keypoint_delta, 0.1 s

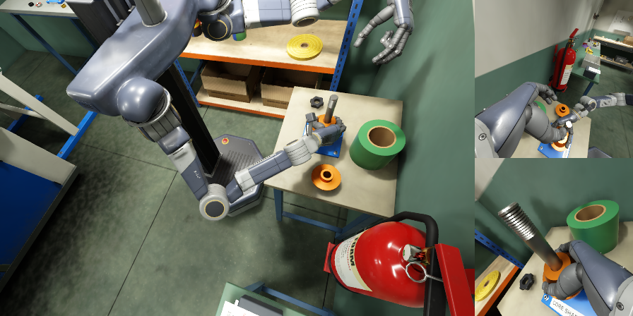R 200 738 503, 5 48 88, 99 10 -11, 59, tips 17 16 124, 22 84 127, 2 96 125, -13 90 122, -28 89 109. L 269 464 519, -65 70 -29, -41 0 91, 60, tips 15 -9 124, 24 -84 125, 6 -84 125, -10 -41 66, -21 -39 60. Base. Camera 835, -15 88 45, 99 17 0

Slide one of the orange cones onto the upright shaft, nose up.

R500518499514503497484500501t501530493i498494500m502487500r501495501l500500500 L500500500497499504501499496t500499500i500500500m500500500l500500500 B500500500
